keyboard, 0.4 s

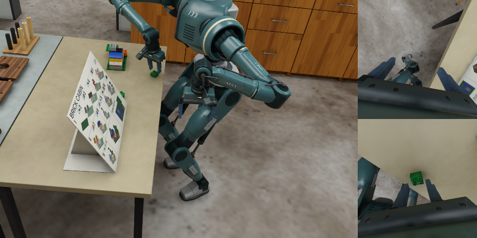R -25 1000 1567, 13 98 18, -83 1 56, 43. L 150 878 1066, 1 100 0, -100 1 -1, 110. Base. Camera 1802, 6 64 76, 100 -10 0

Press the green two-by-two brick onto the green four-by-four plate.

R> a2 f16 s1 x4
